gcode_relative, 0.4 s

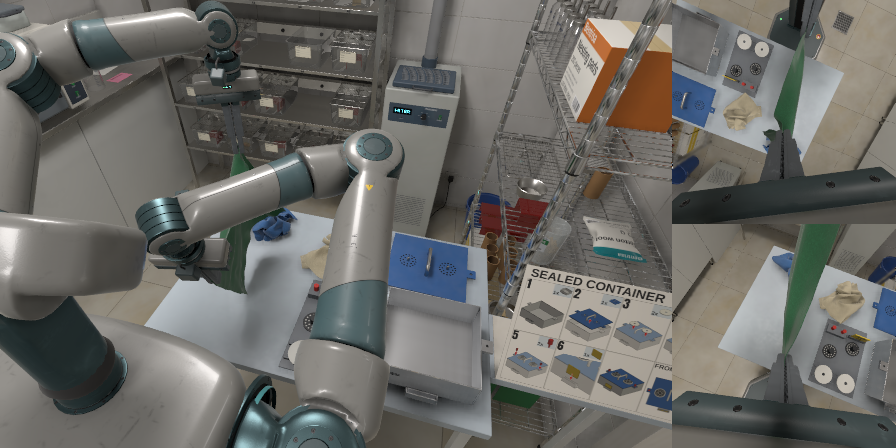R 379 92 284, 37 10 -92, 25 -97 0, 2. L 631 132 446, 0 0 -100, -52 86 0, 2. Base. Camera -52 -285 912, 71 19 -68, 27 -96 2

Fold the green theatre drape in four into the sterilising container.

T1 G91 G1 X-7.2 Y-11.7 Z26.5 A-2.3 B9.8 C-4.2 S2.9
T2 G91 G1 X13.8 Y-21.6 Z-19.3 A0.0 B0.2 C-8.9 S2.8
